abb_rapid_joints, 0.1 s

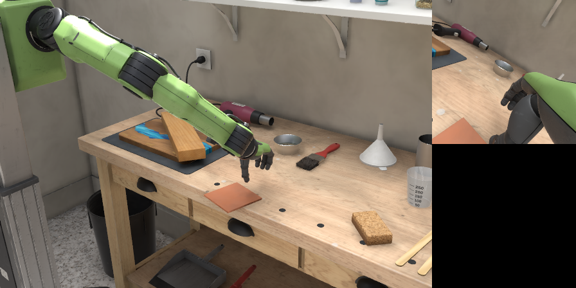R joints -43 81 70 31 81, 370 -570 65, 20 16 -97, 97 11 22, 54, tips 15 12 124, 21 82 125, 4 82 125, -12 82 122. Torso joints 813. Camera -652 -1380 739, 67 62 -41, 67 -74 -4
MoveAbsJ [-42.6,81.1,70.2,31.1,81.4], vmax, fine, tool0;
g_MoveTo 54.3;
Set_thumb [15.3,12.4,124.2];
Set_index [21.1,81.5,125.3];
Set_middle [4.3,81.7,125.3];
Set_ring [-12.2,82.5,121.9];
Set_torso [812.8];

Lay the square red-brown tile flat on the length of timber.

MoveAbsJ [-42.2,78.8,64.4,43.3,76.8], vmax, fine, tool0;
Set_thumb [15.4,12.9,124.5];
Set_index [21.1,81.7,125.4];
Set_middle [4.3,82.5,125.5];
Set_ring [-12.2,82.3,121.8];
